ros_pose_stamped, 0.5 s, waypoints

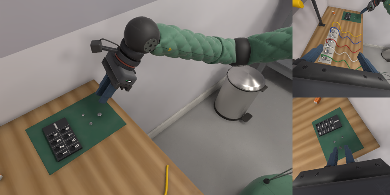R 918 -147 72, 52 30 -80, 50 -87 0, 22. L 602 372 261, 61 -47 -64, -68 -72 -11, 110. Camera 773 230 527, 3 -64 -76, -100 -8 3
right_pose: {position: {x: 0.9179, y: -0.1470, z: 0.0725}, orientation: {x: -0.917, y: -0.246, z: -0.304, w: 0.081}}
right_gripper: {position: 0.0215}
left_pose: {position: {x: 0.6018, y: 0.3720, z: 0.2608}, orientation: {x: 0.833, y: -0.356, z: 0.409, w: 0.107}}
left_gripper: {position: 0.1100}

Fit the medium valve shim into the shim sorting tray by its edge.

right_pose: {position: {x: 0.9496, y: -0.0952, z: 0.0373}, orientation: {x: -0.936, y: -0.251, z: -0.237, w: 0.062}}
left_pose: {position: {x: 0.6027, y: 0.3722, z: 0.2601}, orientation: {x: 0.833, y: -0.356, z: 0.409, w: 0.108}}
